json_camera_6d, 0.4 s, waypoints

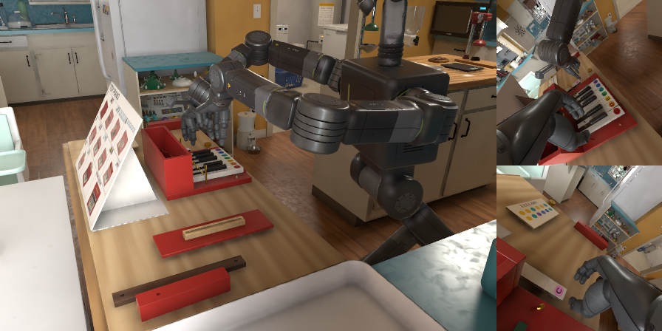R -205 -92 1388, -1 91 42, -45 -38 81, 33, tips 15 22 124, 24 70 125, 6 71 125, -10 40 66, -21 39 60. L -85 -79 1101, -1 91 42, 46 38 -80, 30, tips 16 -24 125, 23 -69 125, 6 -69 125, -10 -40 67, -21 -39 59. Base. Camera 1416, 1 -91 -42
{"right": {"position": [-0.205, -0.092, 1.388], "rotation": [-0.891, 0.185, -0.414, -0.454, -0.381, 0.806], "gripper": 0.033, "thumb": [0.015, 0.022, 0.124], "index": [0.024, 0.070, 0.125], "middle": [0.006, 0.071, 0.125], "ring": [-0.010, 0.040, 0.066], "little": [-0.021, 0.039, 0.060]}, "left": {"position": [-0.085, -0.079, 1.101], "rotation": [0.888, -0.187, 0.420, 0.459, 0.380, -0.803], "gripper": 0.030, "thumb": [0.016, -0.024, 0.125], "index": [0.023, -0.069, 0.125], "middle": [0.006, -0.069, 0.125], "ring": [-0.010, -0.040, 0.067], "little": [-0.021, -0.039, 0.059]}, "base": [0.000, 0.000, 0.000]}

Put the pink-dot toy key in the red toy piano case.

{"right": {"position": [-0.217, -0.087, 1.379], "rotation": [-0.888, 0.107, -0.448, -0.453, -0.374, 0.809], "gripper": 0.033, "thumb": [0.015, 0.022, 0.124], "index": [0.024, 0.070, 0.125], "middle": [0.006, 0.070, 0.125], "ring": [-0.010, 0.040, 0.066], "little": [-0.021, 0.039, 0.060]}, "left": {"position": [-0.085, -0.078, 1.102], "rotation": [0.888, -0.188, 0.419, 0.460, 0.378, -0.804], "gripper": 0.031, "thumb": [0.015, -0.024, 0.125], "index": [0.023, -0.069, 0.125], "middle": [0.006, -0.069, 0.125], "ring": [-0.010, -0.040, 0.067], "little": [-0.021, -0.039, 0.059]}, "base": [0.000, 0.000, 0.000]}
